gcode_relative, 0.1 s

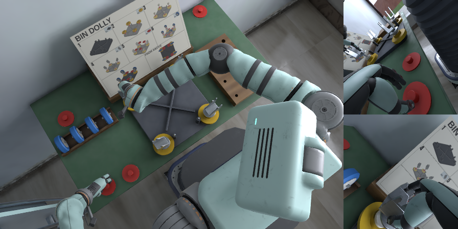R 506 139 123, 2 -1 -100, 100 -1 2, 31, tips 12 16 104, 20 60 105, 5 60 105. L 269 410 42, 0 0 -100, -38 92 0, 32, tips 13 -17 104, 20 -62 105, 6 -62 105. Base. Camera 125 196 1089, 22 -15 -96, -57 -82 0

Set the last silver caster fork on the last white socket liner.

T1 G91 G1 X0.0 Y0.0 Z0.0 A0.0 B0.0 C0.0 S16.5
T2 G91 G1 X0.0 Y0.0 Z0.0 A0.0 B0.0 C0.0 S32.2
